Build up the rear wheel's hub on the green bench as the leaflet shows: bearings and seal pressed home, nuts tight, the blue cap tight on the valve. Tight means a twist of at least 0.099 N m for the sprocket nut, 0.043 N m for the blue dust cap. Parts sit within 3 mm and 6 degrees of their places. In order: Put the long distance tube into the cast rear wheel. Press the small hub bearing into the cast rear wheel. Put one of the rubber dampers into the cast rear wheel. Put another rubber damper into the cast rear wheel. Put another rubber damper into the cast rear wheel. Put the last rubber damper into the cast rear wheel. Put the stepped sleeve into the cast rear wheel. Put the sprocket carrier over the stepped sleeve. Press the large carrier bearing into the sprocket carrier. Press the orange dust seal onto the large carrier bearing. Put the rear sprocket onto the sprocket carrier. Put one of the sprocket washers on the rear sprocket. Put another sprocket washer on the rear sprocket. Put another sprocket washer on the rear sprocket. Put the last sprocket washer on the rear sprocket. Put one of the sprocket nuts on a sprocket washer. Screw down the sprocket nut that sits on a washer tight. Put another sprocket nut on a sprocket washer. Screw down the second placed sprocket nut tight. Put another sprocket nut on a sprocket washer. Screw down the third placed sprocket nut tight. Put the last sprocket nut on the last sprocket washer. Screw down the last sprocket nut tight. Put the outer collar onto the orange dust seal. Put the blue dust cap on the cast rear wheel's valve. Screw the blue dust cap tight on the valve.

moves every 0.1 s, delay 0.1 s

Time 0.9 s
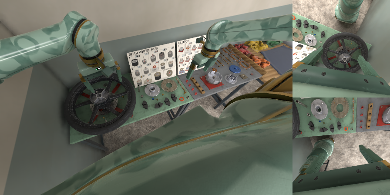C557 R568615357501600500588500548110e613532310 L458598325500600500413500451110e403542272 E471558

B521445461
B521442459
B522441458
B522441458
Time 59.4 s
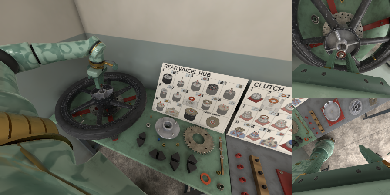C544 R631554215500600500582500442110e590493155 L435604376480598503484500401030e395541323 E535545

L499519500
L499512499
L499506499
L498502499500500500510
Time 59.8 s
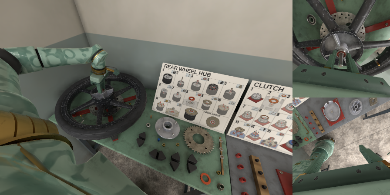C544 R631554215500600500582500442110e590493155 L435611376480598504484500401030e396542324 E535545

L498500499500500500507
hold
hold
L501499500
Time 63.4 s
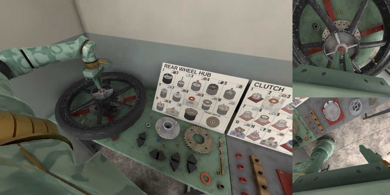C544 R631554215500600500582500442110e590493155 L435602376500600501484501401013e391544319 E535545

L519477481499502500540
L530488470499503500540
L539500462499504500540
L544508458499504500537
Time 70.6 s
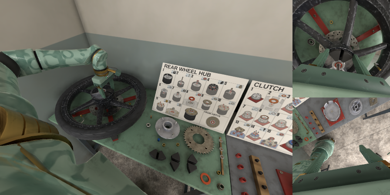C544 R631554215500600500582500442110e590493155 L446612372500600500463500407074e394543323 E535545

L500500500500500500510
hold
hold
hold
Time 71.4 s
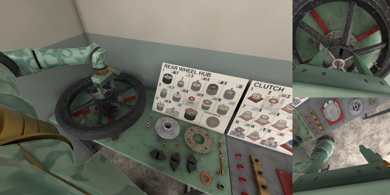C544 R631554215500600500582500442110e590493155 L446609371500600500463500407084e394543322 E535545

L516470487
L531483473e505493506
L541497463499499500500e510492510
L543507461e514492514
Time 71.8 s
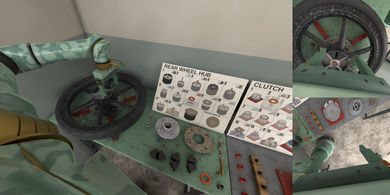C544 R631555215500600500582500442110e590493155 L456600363500600500463500407092e395542323 E535545

L543512461e519492517
L543514461
L543514460
L543514460500499499500
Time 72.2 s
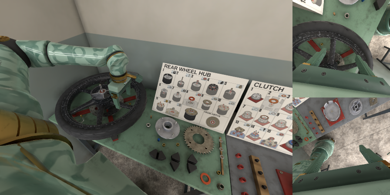C544 R631555215500600500582500442110e590493155 L474605346499600500463500407092e403538330 E535545

L543515460
L543516460
L544517461e555504520
L543518461e559506516
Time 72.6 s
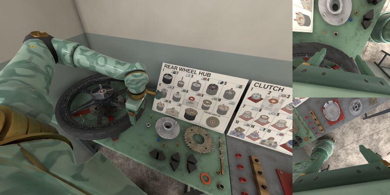C544 R631555215500600500582500442110e590493155 L493611329499600501464500407092e421538340 E535545

L543519460
L542520461499499499500
L542520462
L542521461
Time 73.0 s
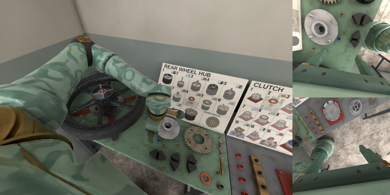C544 R631555215500600500582500442110e590493155 L511620312499600500465500406092e448542346 E535545

L540521462
L538519465
L532518471
L524516478
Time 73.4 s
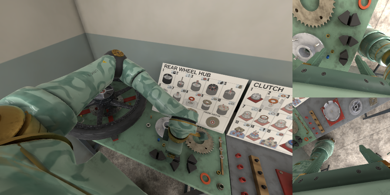C544 R631555215500600500582500442110e590493155 L528629297499600500465500406092e473551342 E535545

L516514485
L509511492
L504507496
L501503498
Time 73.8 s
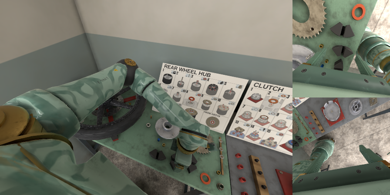C544 R631555215500600500582500442110e590493155 L534634291500600500465500406092e482557337 E535545

hold
hold
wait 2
L498503499
L497507498
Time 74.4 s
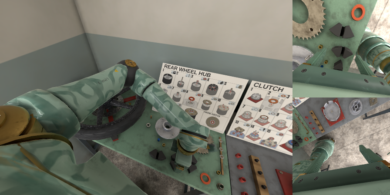C544 R631555215500600500582500442110e590493155 L534635291500600500465500406092e483557337 E535545

L497512497
L497514497501501500500
L498511498
L499507500500500500492
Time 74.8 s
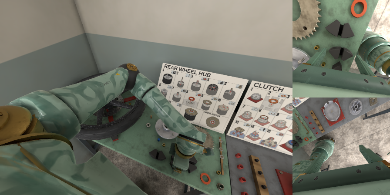C544 R631555215500600500582500442110e590493155 L533640290500600500464500407092e483560336 E535545

L500504500
hold
hold
L500499500500500500486
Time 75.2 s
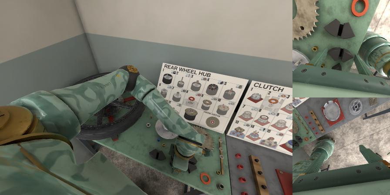C544 R631555215500600500582500442110e590493155 L533642290500600500465500406084e483562336 E535545

hold
L499498500
L499493500
L499485502500499500500
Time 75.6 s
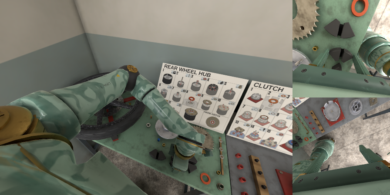C544 R631555215500600500582500442110e590493155 L533641290500600500465500406074e483562336 E535545

L492475508500494500494
L483469516500489500500
L472468528500485500500
L464470536500483501500
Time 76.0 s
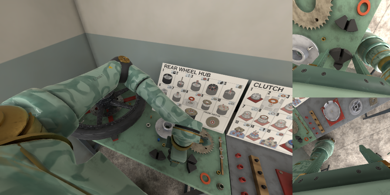C544 R631555215500600500582500442110e590493155 L528630295500600500476500403074e477555340 E535545

L461472540500483501500
L460474541500484501500
L459475541500483501500
L459476541500482501500
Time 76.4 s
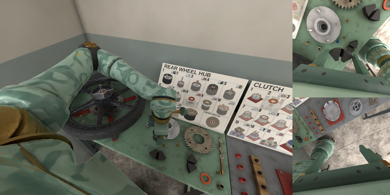C544 R631555215500600500582500442110e590493155 L511618313500600500501500400074e452546345 E535545

L458477541500482501500
L458477542500482501500
L458479542500482501500
L457480544501481501500
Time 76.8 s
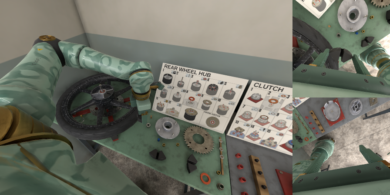C544 R631555215500600500582500442110e590493155 L493608331500600500528499404074e425541342 E535545

L457481544501481501500
L457482543500482501500
L457483543500482501500
L457483544501482501500
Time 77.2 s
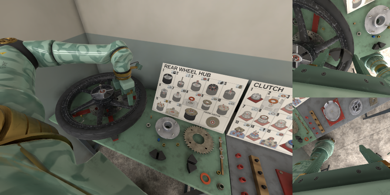C544 R631555215500600500582500442110e590493155 L475599350500600499554499416074e406540332 E535545

L457483544501483501500
L457483544501484501500
L455485545500483501500
L456491544500482501500
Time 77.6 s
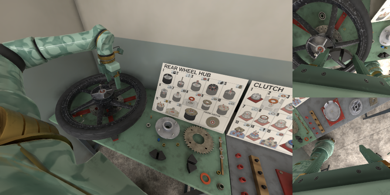C544 R631555215500600500582500442110e590493155 L456592369501600500574499432074e398540326 E535545

L461507539501480501500
L469522531501480501500
L479529520501485501500
L489530510501490501500
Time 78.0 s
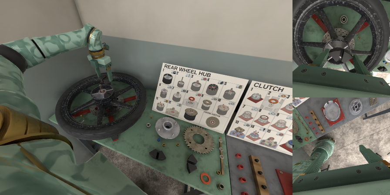C544 R631555215500600500582500442110e590493155 L441597385501600499590499456074e398541326 E535545

L495523504501494501500
L498514502501497500500
L499506500
hold
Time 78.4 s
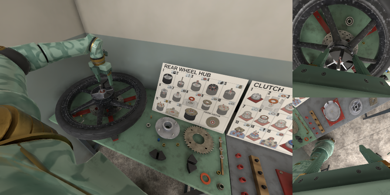C544 R631555215500600500582500442110e590493155 L439606387500600500593500463074e399543327 E535545

hold
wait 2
L501504500500501500500
L501508500500502500500
L501510500500502500500
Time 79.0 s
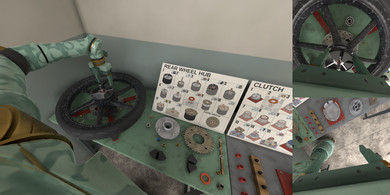C544 R631555215500600500582500442110e590493155 L439606387500600500593500463074e399543327 E535545

L500510499e501499502
L499509500e501498501
L500507500
L500505499
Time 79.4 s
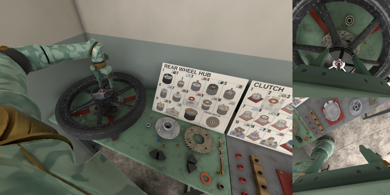C544 R631555215500600500582500442110e590493155 L440610387500600500592500461074e399543327 E535545

hold
hold
hold
L500499500500500500510
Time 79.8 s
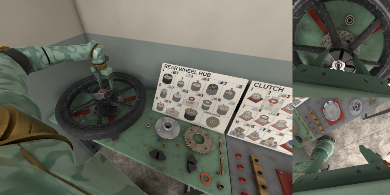C544 R631555215500600500582500442110e590493155 L440612387500600500592500461074e400543328 E535545

hold
hold
hold
L499497500
L500491499
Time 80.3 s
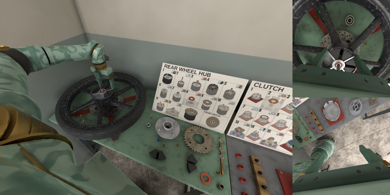C544 R631555215500600500582500442110e590493155 L440612387500600500592500461084e400543328 E535545

L502480498500500500508
L504467495
L511462487500499500500
L522465474500498500500
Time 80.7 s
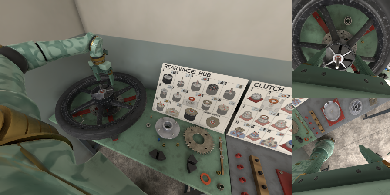C544 R631555215500600500582500442110e590493155 L441601385500600500592500461092e398542326 E535545

L530478464499498500500
L535496458499498500500
L538509455499498500500
L539515454
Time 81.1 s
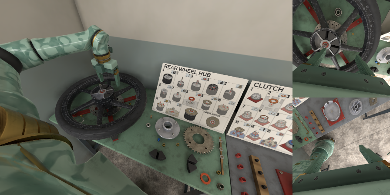C544 R631555215500600500582500442110e590493155 L454595369500600501593500464092e396541325 E535545

L538517454499499500500
L539517453499498499500e514498512
L539517453e520498515
L538517454499499499500e525499518
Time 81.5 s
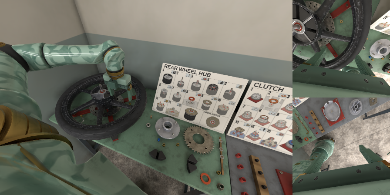C544 R631555215500600500582500442110e590493155 L471602349500600501594501466092e400541328 E535545

L538518454499498500500
L538519454
L537520453499499499500
L536522454499498499500
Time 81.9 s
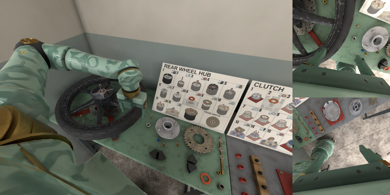C544 R631554215500600500582500442110e590493155 L487610330499600501595501468092e414541337 E535545

L536525455
L535528457499499499500
L533529459499498499500
L530528462e553523501
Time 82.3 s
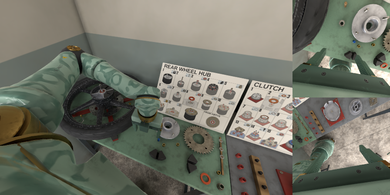C544 R631554215500600500582500442110e590493155 L502621311499600500596501471092e437549344 E535545

L525525467e545521497
L519522475500499500500
L513518483
L507513490
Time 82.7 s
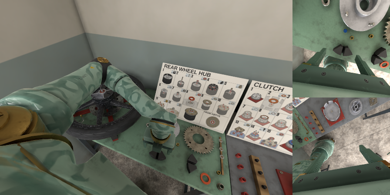C544 R631555215500600500582500442110e590493155 L512631299499600500596501473092e457559344 E535545

L502508495
hold
L500500500
hold
L500500500
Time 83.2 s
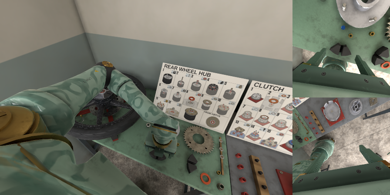C544 R631554215500600500582500442110e590493155 L514634297499600500596501473092e460562343 E535545

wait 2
L499503499
L498507498500501500500
L498512498
L498514499
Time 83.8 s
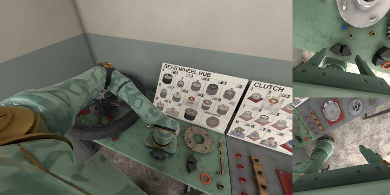C544 R631555215500600500582500442110e590493155 L513636297499600500596501472092e460563342 E535545

L499511499
L499507500500500499493
L500504500
hold
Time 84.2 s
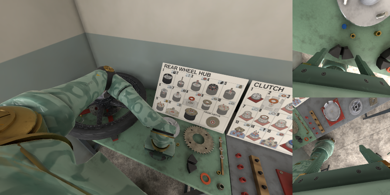C544 R631555215500600500582500442110e590493155 L513641296500600500596500472086e460566342 E535545

hold
L500499500500500500485
hold
L499498500
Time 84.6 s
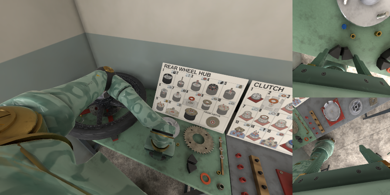C544 R631555215500600500582500442110e590493155 L513641296500600500596500472077e460566341 E535545

L499493500
L499485501
L492475508500501500495
L482467517
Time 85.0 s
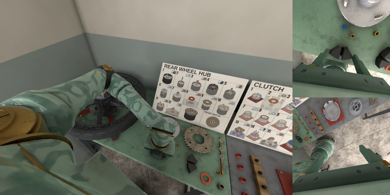C544 R631554215500600500582500442110e590493155 L513638297500600500596500472074e459564342 E535545

L473462525
L467461531500501501500
L464462535
L461464536500501501500
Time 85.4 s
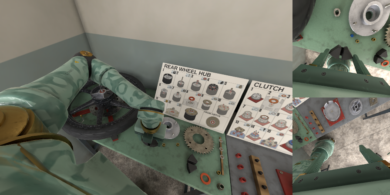C544 R631554215500600500582500442110e590493155 L502622307501600500595499470074e442552345 E535545

L458467537500502500500
L457471537
L454475538500501501500
L452479538500501501500
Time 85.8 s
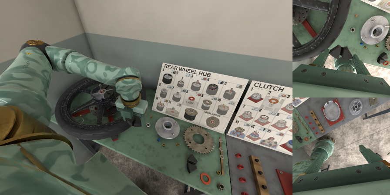C544 R631554215500600500582500442110e590493155 L484608323501600500595499468074e413542337 E535545

L451482538500501501500
L451483538501501501500
L451483539501501501500
L450483539500501501500
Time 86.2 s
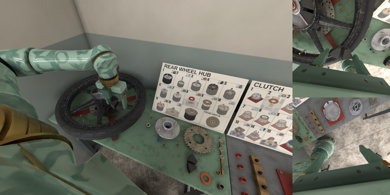C544 R631554215500600500582500442110e590493155 L463599340501600500594499466074e393543321 E535545

L450484538500501501500
L450487538501501502500
L456499533501502502500e494504490
L464512527e496505493
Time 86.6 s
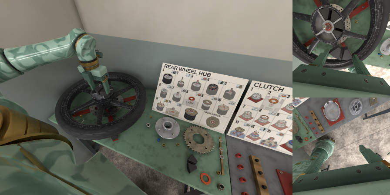C544 R631554215500600500582500442110e590493155 L442592357501600500594499465074e385545312 E535545

L477523517e499504497
L488529509e500502498
L495524503501501500500e501501499
L498514501e501502499
